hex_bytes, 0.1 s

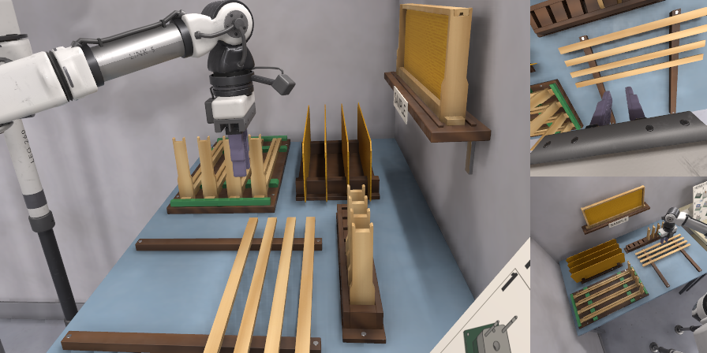R -58 250 695, 1 100 0, -13 0 -99, 25. Base. Camera 458, -3 36 93, 100 7 0

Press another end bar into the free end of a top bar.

800800800800800800C53800800800
